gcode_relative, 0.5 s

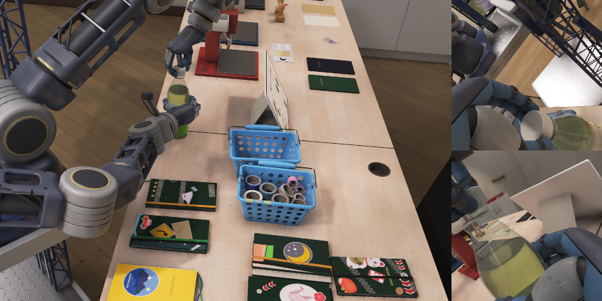R 72 608 112, -87 46 -17, 47 88 0, 52, tips 13 8 105, 17 72 105, 3 73 105, -10 74 102. L 71 612 206, 0 0 -100, 0 100 0, 26, tips 12 -20 104, 20 -58 105, 5 -58 105, -8 -37 47. Camera 981 -108 839, -56 56 -61, 67 74 7

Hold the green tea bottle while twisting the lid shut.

T1 G91 G1 X0.0 Y0.0 Z0.0 A0.0 B0.0 C0.0 S37.7
T2 G91 G1 X0.0 Y0.0 Z0.0 A-0.2 B0.0 C-6.5 S10.9
T2 M100 (index) 1.0 -1.2 0.7
